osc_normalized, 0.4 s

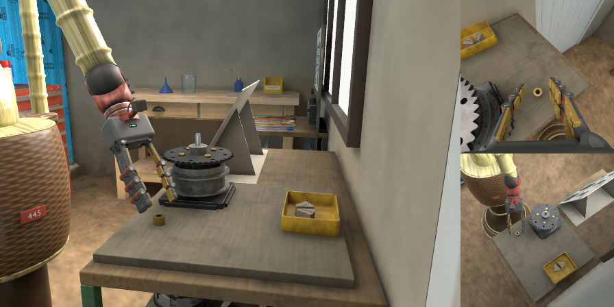R 498 86 78, 60 -13 -79, -22 -97 -1, 54. Base. Camera 1004 -463 353, -50 83 -25, 85 52 0

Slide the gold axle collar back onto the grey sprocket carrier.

[-0.004, -0.004, -0.028, 0.000, 0.000, 0.000, 0.37, 0.000, 0.000, 0.000]
